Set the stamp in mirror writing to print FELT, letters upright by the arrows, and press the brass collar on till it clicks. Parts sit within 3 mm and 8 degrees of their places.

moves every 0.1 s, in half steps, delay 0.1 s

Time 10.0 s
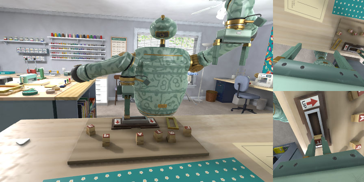C513 R492562397500600500511500401021e430523431 L594505392500600500401500489110e643466443

R500508500
R500508500
R500508500
R500508500
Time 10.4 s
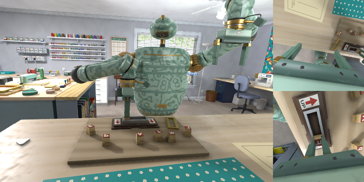C513 R492564397500600500511500401021e430524431 L594505392500600500401500489110e643466443

R499508498
R499510498
R500508500500500500519
R500504500
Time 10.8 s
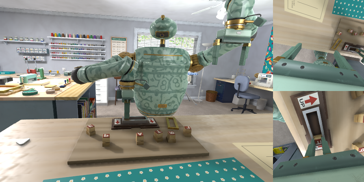C513 R491566397500600501511501401021e430525431 L594505392500600500401500489110e643466443

hold
hold
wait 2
R500494503
R498484501
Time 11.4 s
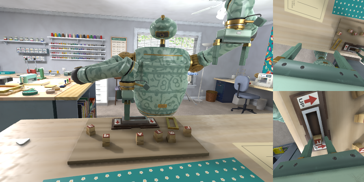C513 R491566396500600501511501401040e430525431 L594505392500600500401500489110e643466443

R496470498500496500500
R487464492500492500500
R461472473498476501500
R433484454500460500500
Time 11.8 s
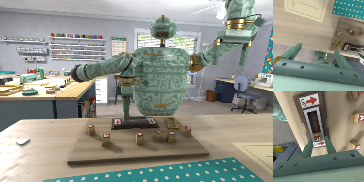C513 R490561396500600500514500401040e429522431 L594505392500600500401500489110e643466443

R408494440500446500500
R394500431500438500500
R398506433498438501500
R412510442498446501500
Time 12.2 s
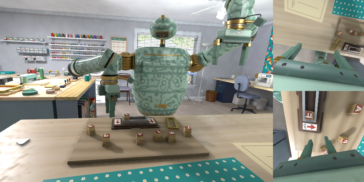C513 R472559383501600501550500413040e424516435 L594505392500600500401500489110e643466443

R440510461498464501500
R468506479498482501500
R487504492498492501500
hold
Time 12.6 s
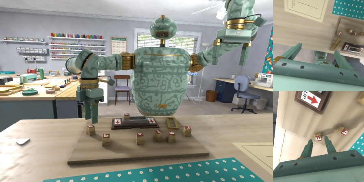C513 R458561373501600500573500432040e423514436 L594505392500600500401500489110e643466443

hold
hold
hold
R501502502
R501506502
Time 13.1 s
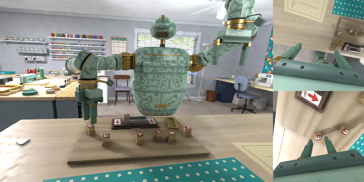C513 R458562374500600500573500432040e423514436 L594505392500600500401500489110e643466443

R501516502
R501526502
R501530502500502500500
R501528502
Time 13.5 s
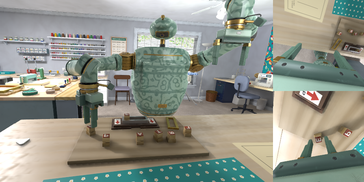C513 R458566374500600500573500432040e423515436 L594505392500600500401500489110e643466443

R500520503
R498510501
R500502500
hold
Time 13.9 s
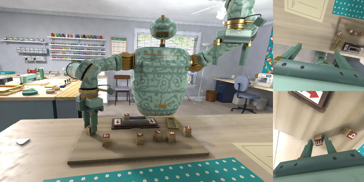C513 R458570374500600500573500431040e423517437 L594505392500600500401500489110e643466443

R501498502500500500460
hold
hold
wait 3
R500494500
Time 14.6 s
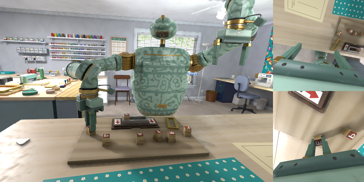C513 R458570374500600500573500431021e423517437 L594505392500600500401500489110e643466443

R502486503
R515470511500508500500
R535452522500518500500
R567442538500532500500
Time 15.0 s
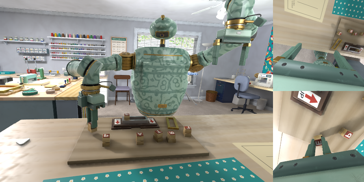C513 R462564376500600500568500427021e423515437 L594505392500600500401500489110e643466443

R593444554500546500500
R608460565500554500500
R614478566502556499500
R606496562503552498500
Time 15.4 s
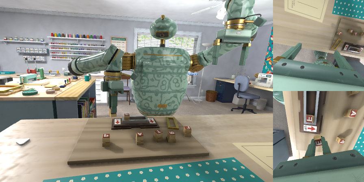C513 R481555387499600499541499409021e425515433 L594505392500600500401500489110e643466443

R590508554500544497500
R560510536500530497500
R531506520502516499500e515502487
R511502509
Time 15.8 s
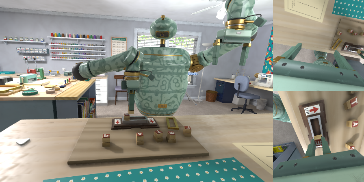C513 R497556397500600500513500401021e433520427 L594505392500600500401500489110e643466443

hold
R501500502
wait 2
R502504499
R502508499500502500500
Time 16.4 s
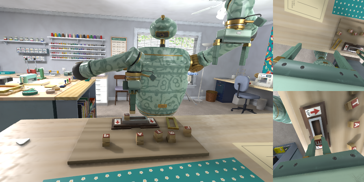C513 R498557398500600500512500401021e434519426 L594505392500600500401500489110e643466443

R503510500
R501508502
R498508501
R498510501
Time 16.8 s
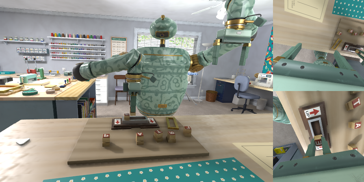C513 R498558397500600500511500401021e434520426 L594505392500600500401500489110e643466443

R500510500
R500510500
R501510502
R501508502
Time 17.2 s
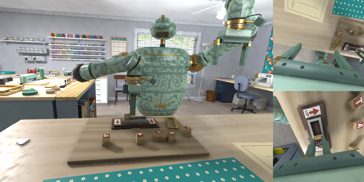C513 R498561397500600500511500401021e434522427 L594505392500600500401500489110e643466443

R501508502
R498510501
R498510501
R500510500
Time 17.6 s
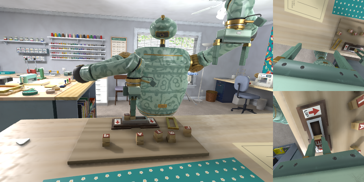C513 R498563397500600500511500401021e434523427 L594505392500600500401500489110e643466443

R500508500
R497508500
R497508500
R499508498498500501519
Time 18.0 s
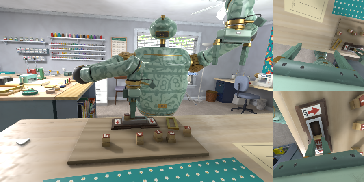C513 R498565397500600500511500401021e434524427 L594505392500600500401500489110e643466443

R500506500
R500502500500500500500
hold
hold
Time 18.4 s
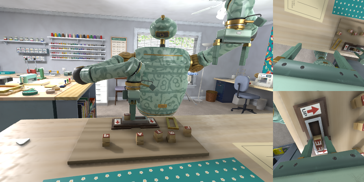C513 R498567397499600500511500401040e434525428 L594505392500600500401500489110e643466443

hold
R501494502
R501486502
R504474499
R509464496
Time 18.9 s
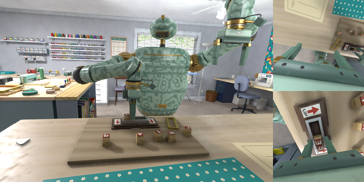C513 R498565397500600500511500401040e434524427 L594505392500600500401500489110e643466443

R532470487500504500500
R561480476500506500500e552484456
R589490466500508500500e580486443
R607496458500510500500e600490441
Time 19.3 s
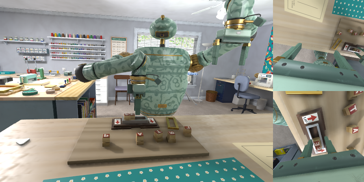C513 R505559394500600500509500400040e440520421 L594505392500600500401500489110e643466443

R617500454500510500500e607484446
R618500452499510498500e613484456
R617502454499512498500
R613506456499512498500
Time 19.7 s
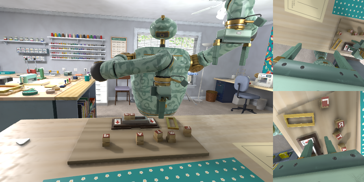C513 R533559383499600501500501400040e471516408 L594505392500600500401500489110e643466443

R597510463499510498500e601488487
R572510471498506497500e573488495
R542508483
R519504492497502500500
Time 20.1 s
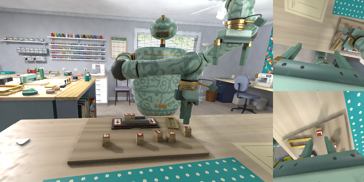C513 R552561376500600501494501400040e488514407 L595505392500600500401500489110e643466443

L498498501
R500500500499500498500
hold
hold
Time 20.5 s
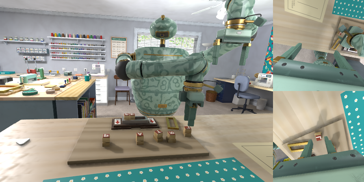C513 R553561375500600500493500400040e489515407 L594505392500600500401500489110e643466443

R500502500
R500506500500502500500
R500516500
R500526500
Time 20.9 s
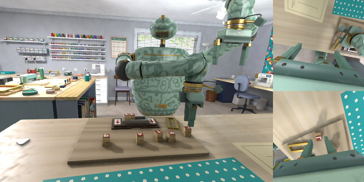C513 R553562375500600500493500400040e489515407 L594505392500600500401500489110e643466443

R498530501
R498528501
R500520500
R501510502
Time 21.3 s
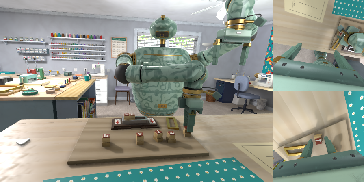C513 R553568375500600500493500400040e489519408 L594505392500600500401500489110e643466443

R500502503
hold
hold
R500500500500500500460
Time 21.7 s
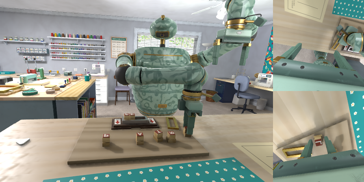C513 R553570375500600500493500400040e489520408 L594505392500600500401500489110e643466443

hold
hold
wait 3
R500494503
R498488501500498500500
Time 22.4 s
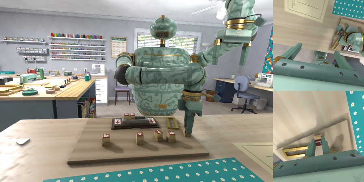C513 R553570375500600500493500400021e489520408 L594505392500600500401500489110e643466443

R492472503500488500500
R486458508500474500500
R473448514500448500500
R461444521500424500500
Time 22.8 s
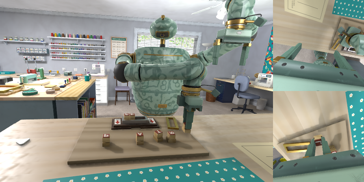C513 R551564376500600500503500400021e487516407 L594505392500600500401500489110e643466443

R452454522501408502500
R449470524501400502500
R448484527501398502500
R448494527501398502500e439484511
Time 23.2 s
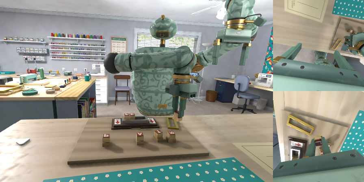C513 R542555380500600500564500423021e475507407 L594505392500600500401500489110e643466443

R447500526500396500500
R447500526501396502500
R447498526501398502500
R448498527501398502500
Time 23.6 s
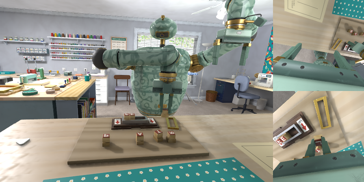C513 R530554386500600500600500490021e462503410 L594505392500600500401500489110e643466443

R448498527500398500500
R448500527500398500500
R447500526501396502500
R450500526501398502500
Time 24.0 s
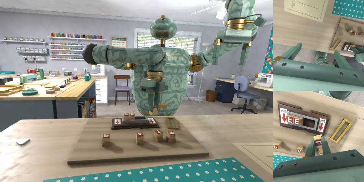C513 R519554391500600500578500563021e450498415 L594505392500600500401500489110e643466443

R450502526501400502500
R451506525500404500500
R461508518500424500500
R475508513501448502500
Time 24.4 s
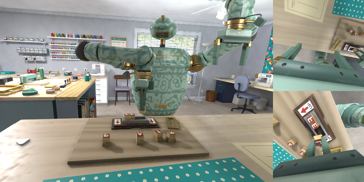C513 R507555396500600500513500599021e440495421 L594505392500600500401500489110e643466443

R487504507501472502500
hold
R500500503500498500500
hold
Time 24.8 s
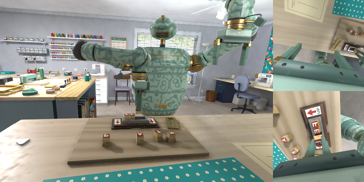C513 R504556398500600500488500599021e437495423 L594505392500600500401500489110e643466443

hold
hold
R500502500
R499506498500502500500
R499508498
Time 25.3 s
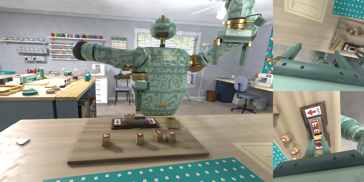C513 R504557398500600500488500599021e437495423 L594505392500600500401500489110e643466443

R500508500
R501508502
R500510503
R498510501502500499500
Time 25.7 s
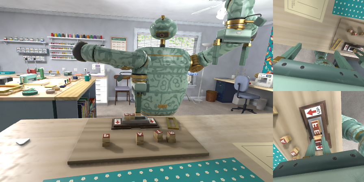C513 R504559398500600500489500599021e437496423 L594505392500600500401500489110e643466443

R500508500
R500508500
R501510502
R501510502
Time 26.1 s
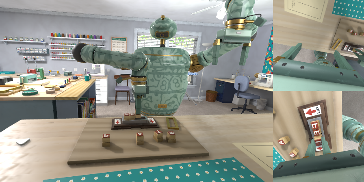C513 R504561398500600501489499599021e437497423 L594505392500600500401500489110e643466443

R498508501
R498508501
R498510501
R500510500
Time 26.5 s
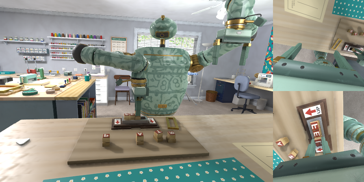C513 R503563398500600501489499599021e437498423 L594505392500600500401500489110e643466443

R499508498
R499508498
R499508498
R499508498498500501519
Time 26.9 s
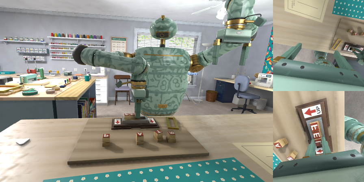C513 R503566398500600501489499599021e437500423 L594505392500600500401500489110e643466443

hold
hold
hold
hold
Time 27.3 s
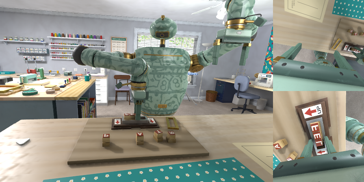C513 R503567397500600501489499599040e437500422 L594505392500600500401500489110e643466443

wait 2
R501492502
R501484502
R502472499
R506464488500496500500
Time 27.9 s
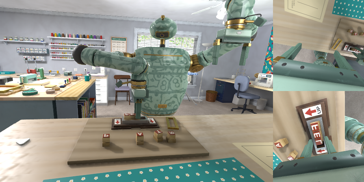C513 R503563397500600501489499599040e437498423 L594505392500600500401500489110e643466443

R522470465500488500500
R536480440500480500500
R552492414500474500500
R560502398500468500500
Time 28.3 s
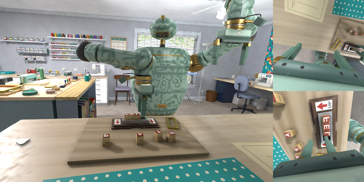C513 R511559385500600501475499597040e447495417 L594505392500600500401500489110e643466443

R560510401498468501500
R550512415497474500500
R534510444497482500500
R516508471497490500500
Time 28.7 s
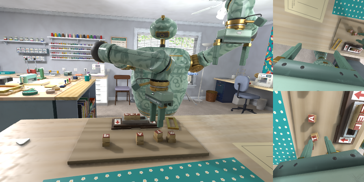C513 R521560368500600501458499591040e462496410 L594505392500600500401500489110e643466443

hold
R500500497
hold
hold
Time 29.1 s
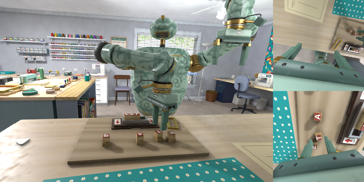C513 R522561365500600500455500590040e466497409 L594505392500600500401500489110e643466443

R500502503
R500506503
R500516503
R498526501
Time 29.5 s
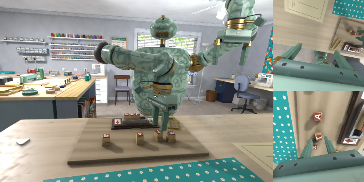C513 R522563366500600500455500590040e466498409 L594505392500600500401500489110e643466443

R500530500
R500530500
R500520503
R500510503
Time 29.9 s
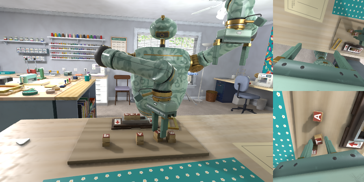C513 R522569366500600500456500590040e466501409 L594505392500600500401500489110e643466443

hold
R500500500
R500498500500500500460
hold
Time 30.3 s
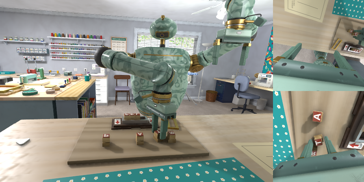C513 R522570366500600500456500590028e466502409 L594505392500600500401500489110e643466443

hold
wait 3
R501494502
R498486504500502500500
R493470517500506500500
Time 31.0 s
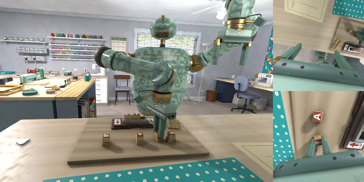C513 R522569366500600500456500590021e466501409 L594505392500600500401500489110e643466443

R486454539500510500500
R473444573500520500500
R463442600502530499500
R458458613502532499500
